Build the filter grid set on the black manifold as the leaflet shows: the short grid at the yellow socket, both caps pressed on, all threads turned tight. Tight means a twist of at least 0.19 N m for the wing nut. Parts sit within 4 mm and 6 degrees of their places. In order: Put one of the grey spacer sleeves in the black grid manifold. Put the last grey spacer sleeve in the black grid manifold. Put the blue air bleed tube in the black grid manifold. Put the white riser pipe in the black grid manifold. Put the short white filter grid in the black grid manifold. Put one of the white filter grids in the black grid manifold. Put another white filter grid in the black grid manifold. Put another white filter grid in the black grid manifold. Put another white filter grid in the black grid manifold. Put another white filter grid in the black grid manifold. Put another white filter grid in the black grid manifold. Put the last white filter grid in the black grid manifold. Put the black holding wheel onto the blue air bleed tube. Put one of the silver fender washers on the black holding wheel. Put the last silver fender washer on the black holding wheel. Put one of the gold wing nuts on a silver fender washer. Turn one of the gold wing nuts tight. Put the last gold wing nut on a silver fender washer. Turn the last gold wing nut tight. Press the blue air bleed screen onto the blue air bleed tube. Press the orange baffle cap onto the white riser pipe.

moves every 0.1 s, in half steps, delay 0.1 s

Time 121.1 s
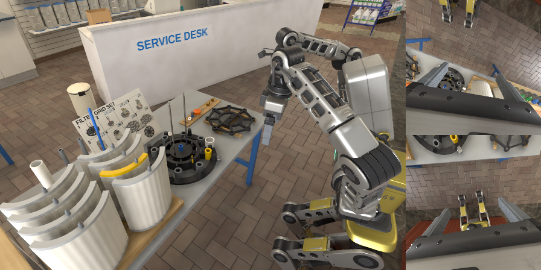C540 R577617459500600500546500589110e644585470 L553607384500600500454500411110e588587331

hold
R500498500 L500498500
R500490500e500490500 L500490500e500490500
R500478500e500478500 L500478500e500478500
R500468500e500466500 L500470500e500468500
R500462500e500462500 L500462500e500462500
R500454500e499460498 L500452500e500458503
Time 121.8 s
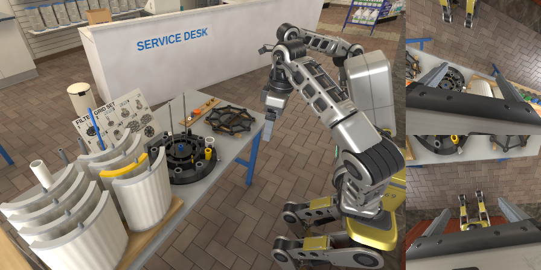C540 R577613459500600500546500589110e644581470 L553604384500600500454500411110e588582331

R500448500e496460498 L500448500e503456508
R500454500e497460500 L500454500e502458503
R500460500e500460500 L500460500e500460500
R500462500e500460500 L500462500e500460500
R500462500e500460500 L500464500e499462498
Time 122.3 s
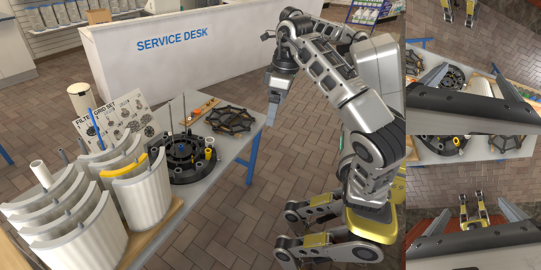C540 R577601459500600500546500589110e643570470 L553591384500600500454500411110e588571332

R500460500e500460500 L500462500e500460500
R500458500e500460500 L500458500e501458502
R500462500e500460500 L500460500e499460498
R500462500e500460500 L500460500e500460500
R500462500e500460500 L500462500e499462498
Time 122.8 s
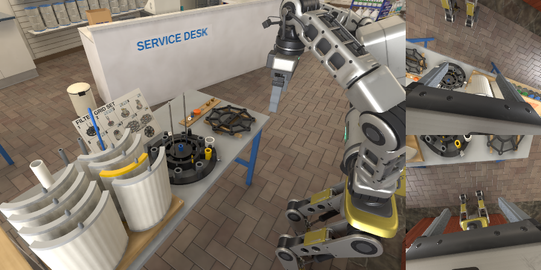C540 R577588459500600500546500589110e643559470 L553579384500600500454500411110e588560332

R500460500e500460500 L500460500e500460500
R500460500e500460500 L500460500e500460500
R500460500e500460500 L500460500e500460500
R500462500e500460500 L500462500e499462498
R500462500e500460500 L500462500e499462498
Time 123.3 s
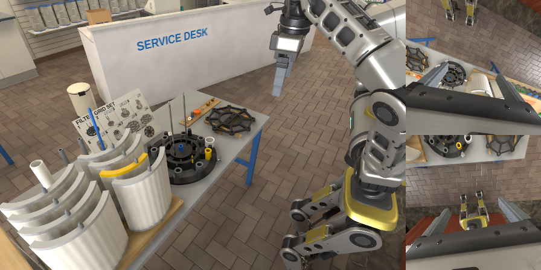C540 R577578459500600500546500589110e643547470 L553568384500600500454500411110e588548332

R500462500e500460500 L500462500e499462498
R500460500e500460500 L500460500e501460502
R500458500e500460500 L500460500e501460502
R500464500e501460502 L500464500e498462497
R500474500e504460505 L500474500e498464491
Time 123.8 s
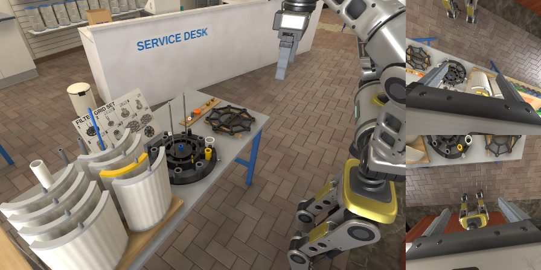C540 R577567459500600500546500589110e643536470 L553557384500600500454500411110e588537332

R500484500e504472502 L500484500e500476493
hold
hold
hold
hold
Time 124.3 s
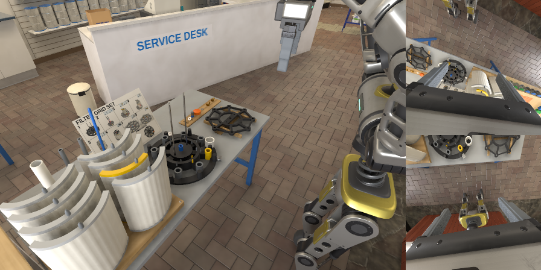C540 R577562459500600500546500589110e644530470 L553553384500600500454500411110e587532331

hold
B503500503
B512500510
B525500521
B537501531
R491502502 B546502539
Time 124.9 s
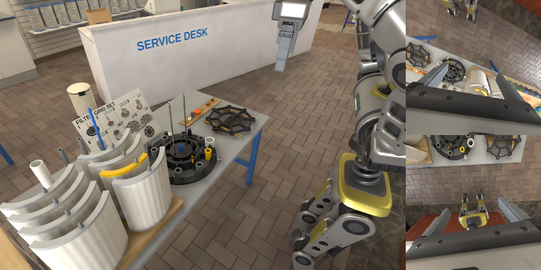C540 R571562459499600500543500590110e637530472 L550552383499600500457500410110e585532331

L496502498 B553502545
B559503549
B562503552
B562503553
R499500498 B560503551
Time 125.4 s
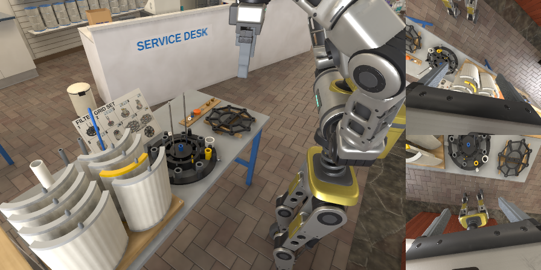C540 R532562455500600500526500596110e595531479 L524553376500600500474500403110e569532331

B556503548
B550502542
B541501535
L503498500 B530501526
B519500516
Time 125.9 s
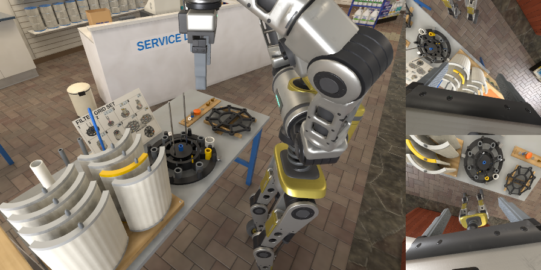C540 R495562443500600500509500600110e554531479 L501553365500600500491500400110e554532329

R506498501 L506498501 B507500506
hold
hold
hold
hold
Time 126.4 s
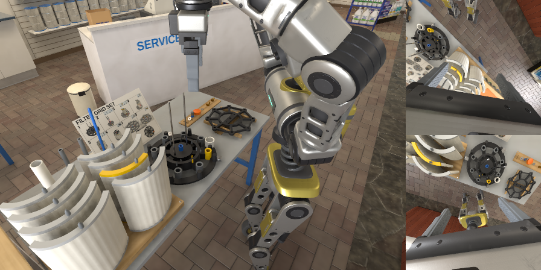C540 R490562441500600500506500600110e547531478 L499552363500600500494500400110e551532328

hold
hold
hold
B501500497
B504500487
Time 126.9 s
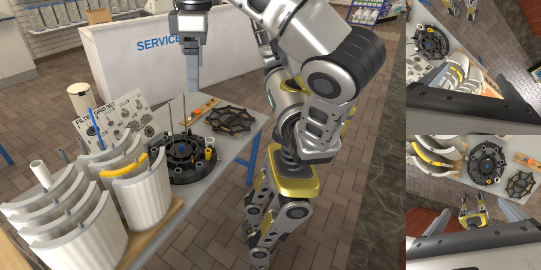C540 R490562441500600500506500600110e547531478 L498552363500600500494500400110e551532328

B509500474
B514500461
R497502502 L495502504 B518499449
B521499440
R501500504 B523498434
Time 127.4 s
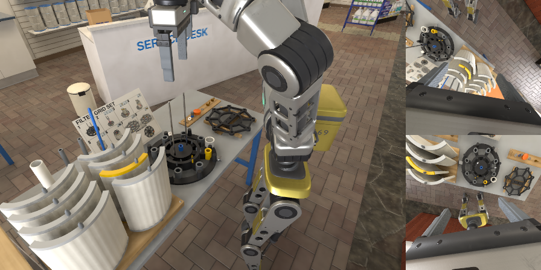C540 R488562453500600500518500598110e549531483 L487553374500600500482500402110e536532333

B525498430
B525498428
B525499429
B523499433
B521499439
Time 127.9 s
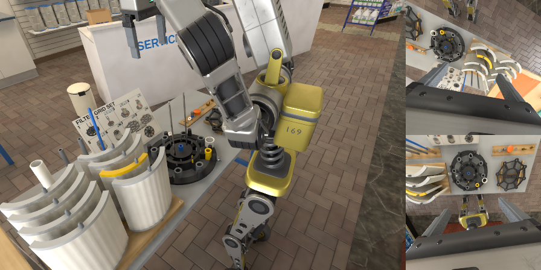C540 R490562483500600500546500589110e557531493 L466553408500600500454500411110e503532353

B518499448
B514499459
B510499472
R500498497 B505500485
R499498496 L502498496
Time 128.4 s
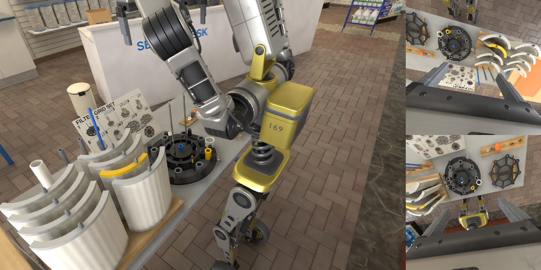C540 R495562500500600500560500580110e563531499 L459553429500600500440500420110e485532370

R499500496
hold
hold
hold
hold
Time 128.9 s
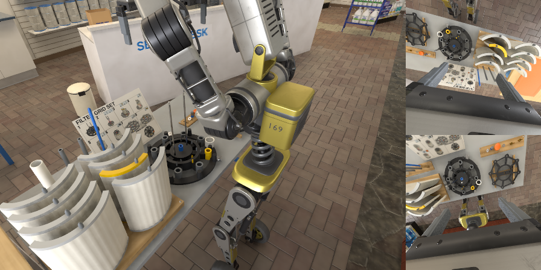C540 R495562499500600500560500580110e563531499 L459552429500600500440500420110e484532371

L496502501501500502500
L485504504502502503500
L476506508505504506500
L467510510507506510500
L458512511510508513500
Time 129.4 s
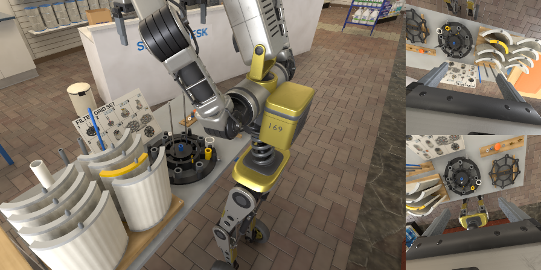C540 R495562499500600500560500580110e563531499 L455553430496600503439500421110e483533371

L447512512511508514500
L438514514513510518500
L428516517514514522500
L420514517512516526500e482514489
L412514516513516530500e480516487
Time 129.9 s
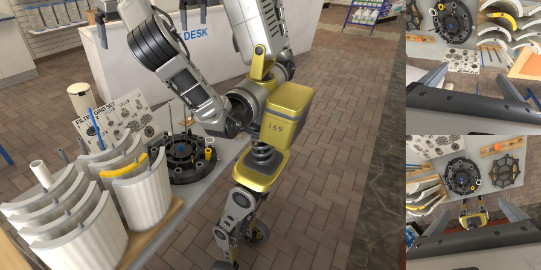C540 R495562499500600500560500580110e563531499 L438557434481597516430498428110e478537368

L404512515512518536500
L397510512510522540500
L393506510508524544500
L392502509506526548500
L390498507502528553500
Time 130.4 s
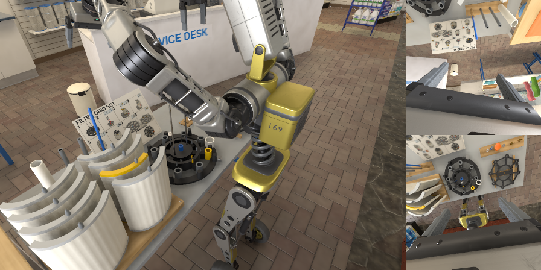C540 R495562499500600500560500580110e563531499 L410560438452582531422476442110e470543364

L392494503497530560500
L397490500492530563500
L404484499489530568500
L416482498484532572500
L429482496478532574500e477552470
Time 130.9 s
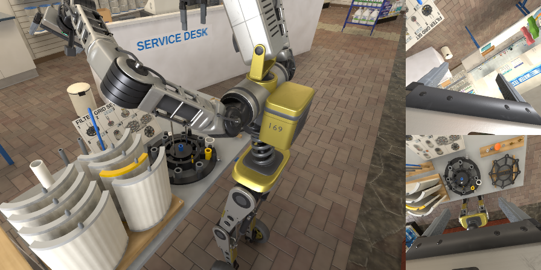C540 R495562499500600500560500580110e563531499 L382557439424547545437430468110e463553358

L444484495475532576500e479556468
L462484499472532579500e483554468
L481482504471532582500
L502476513476530578500
L524472525482528569500
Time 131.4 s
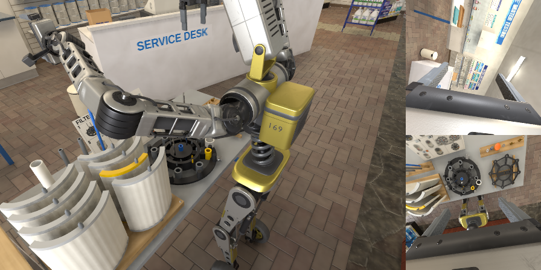C540 R495562499500600500560500580110e563530499 L371553439423502564499400502110e458567350

L539466536488530557500
L551470544489534546500
L558480551490536537500e496498508
L565494554484538529500e491504512
L567518552477538522500e492502513
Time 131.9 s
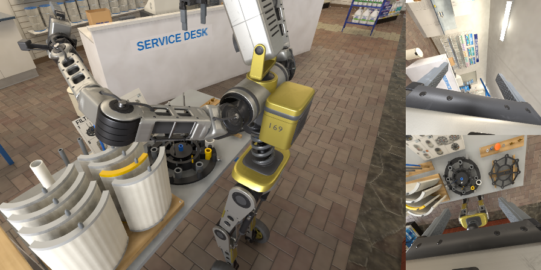C540 R495562499500600500560500580110e563530499 L384546450452479585547412505110e456572349

L566538548472538519500e492500513
L557554540466536515500e492500513
L549568528460530510500e492500513
L542580519455526506500e494500512
L530586507452520503500e494500512
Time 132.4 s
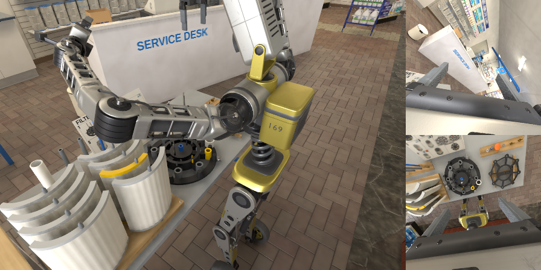C540 R495562499500600500560500580110e563531499 L400560461484505599561422514110e455572352

L519592496450514503500e494500512
L508594484448508501500e494502512
L497590472449502498500e494502512
L490586463449496498500e494500512
L483580458450492500500e494500512
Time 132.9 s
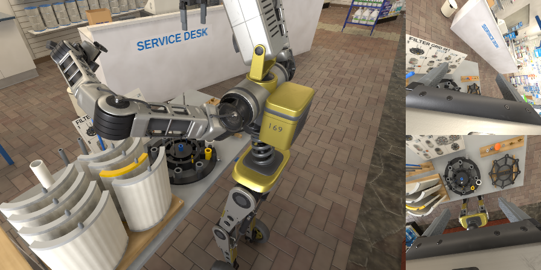C540 R495562499500600500560500580110e563531499 L403585457492551586564436544110e453573355

L477572450452488499500e494500512
L474562445454484499500e496500511
L472550443457482502500e494500512
L472542443460480503500e494504509
L472534443465478504500e494500509
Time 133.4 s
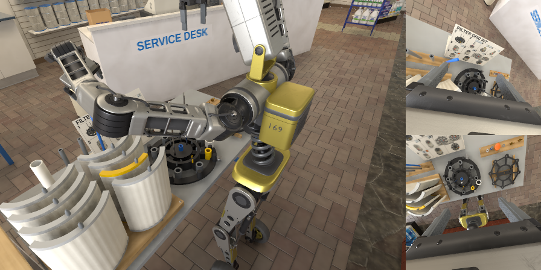C540 R495562499500600500560500580110e563531499 L397601444483580558556460572110e452573358

L472528446468478504500e498500507
L474520449471480504500e498502507
L478514454475480504500e498502507
L480510457478482504500e499500506
L485506464481484504500e498500504
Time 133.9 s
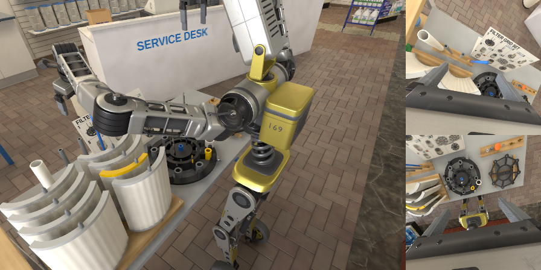C540 R495562499500600500560500580110e563531499 L389608428471592525539487591110e451573360

L487502470485486504500e498500504
L490502477490490503500e500500503
L492502483492492503500e500500503
L494500489494494502500e500498503
Le498502501
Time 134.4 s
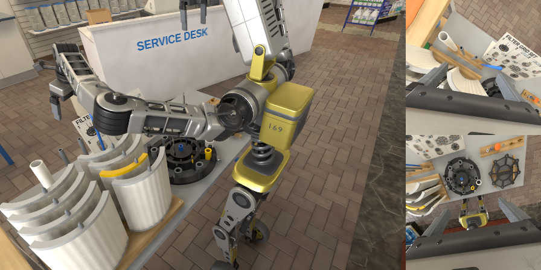C540 R495562499500600500560500580110e563531499 L386609421466593511529499596110e450574361

hold
hold
hold
R505520514500508500500e510508523 L490518500500500497490
R512546529500516500494e518516551 L477542500498500494469
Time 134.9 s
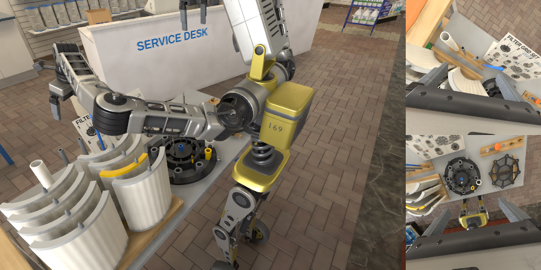C540 R495563499500600500561500580110e563531499 L386610421466593510528500596109e450574361

R516570548500524500500e526530575 L464566502498500491500
R519586558500530500494e529542588 L457578502498498491486
R523594560500532500500e530550587 L461574504
R523594560500532500496e530550573 L470562507500500500491
R524594562500532500500e528552564 L480552510
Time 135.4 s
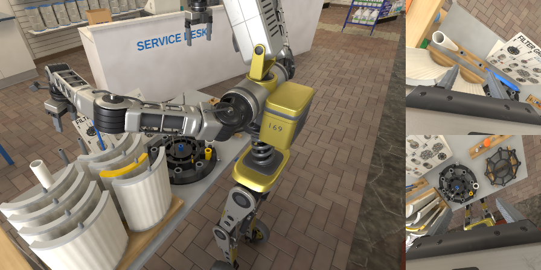C540 R500585514500600500579500561096e570540519 L376628421472596508527500596056e446579369

R524594562500534500495e529550556 L488546514500500500485
R524596562500534500500e528556554 L496554528
R524596562500532500496e527560550 L502562539500502500497
R524596562500532500500e526566548 L506556531
R524594562500534500496e526564541 L504540515
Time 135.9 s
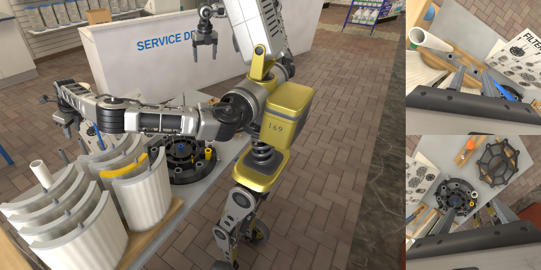C540 R507612531500600500594500533087e578555534 L374644428473596508528500596038e444585375

R524594559500534500500e524564535 L504520505
R524596559500532500496e522562529 L501506502
R524596562500532500500e524562525
R524594562500534500496e520558520
R524596562500534500500e515554516
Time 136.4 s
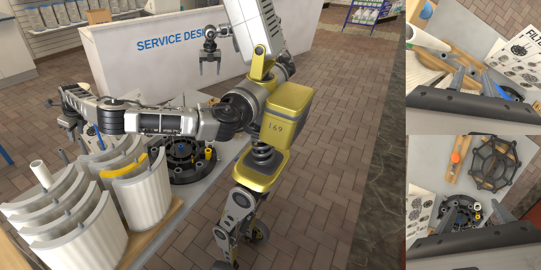C540 R514639548500600499600500501075e584573544 L375647430472596509528500596038e443587376

R524596562503532500496e515556514
R524596559503532500500e507546510
R524596559500534500495
R526594561500534500500
R526594561501532502497e495550506
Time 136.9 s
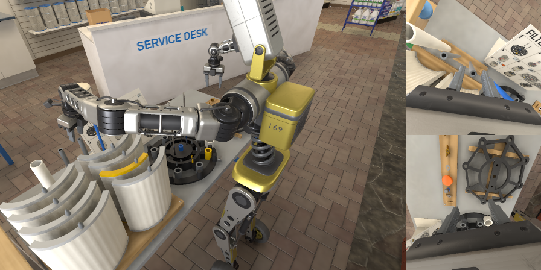C540 R520666565501600499595499469066e586587547 L375647430472596509528500596038e443587376

R522590556501530502500e491550504
R520580550500528500500
R514560539500522500500
R510542527501516502497
R508536521501512502500
